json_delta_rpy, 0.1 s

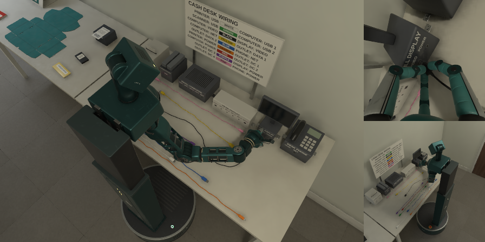R 508 -361 54, 72 -5 -70, -69 7 -72, 10, tips 0 -5 145, 15 9 151, -16 9 151. Base. Camera -262 -474 1292, 41 34 -85, 62 -79 -3

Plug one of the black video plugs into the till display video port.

{"arm": {"position": {"x": 1.1, "y": -0.2, "z": 0.3}, "grip": 0.00}}
